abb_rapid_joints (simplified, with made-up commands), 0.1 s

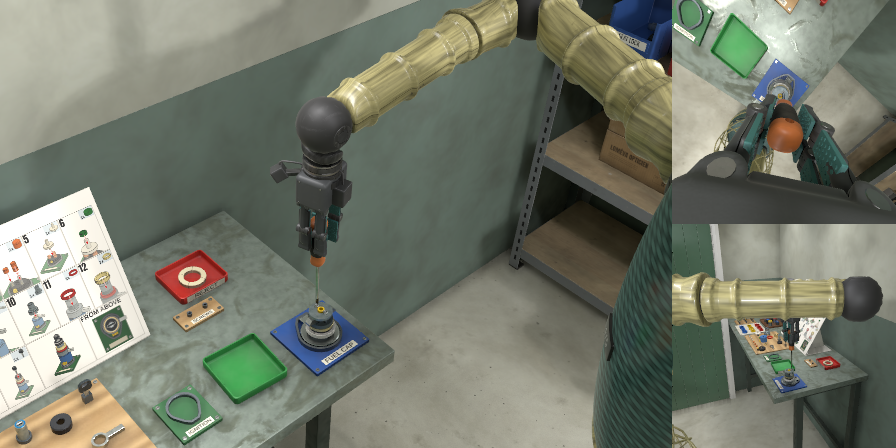R joints 91 62 81 119 85 84 73, 637 -291 251, 1 -3 -100, -26 -96 2, 31. Torso joints 814. Camera 411 780 1201, 14 -75 -64, -98 -22 4
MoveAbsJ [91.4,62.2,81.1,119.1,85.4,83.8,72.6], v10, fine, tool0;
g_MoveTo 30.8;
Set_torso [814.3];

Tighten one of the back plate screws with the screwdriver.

MoveAbsJ [92.6,62.5,79.8,119.1,86.0,82.6,46.7], v60, fine, tool0;
g_MoveTo 21.8;
